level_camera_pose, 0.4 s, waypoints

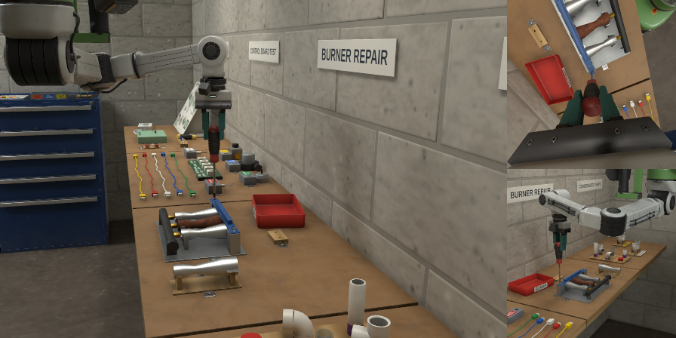R -106 239 1381, 0 100 0, -100 0 0, 31. Base. Camera 481, 0 23 97, 100 -1 0
R474560595500600500400500500031 B500500500

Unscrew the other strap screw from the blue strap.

R474560596500600500436500423000
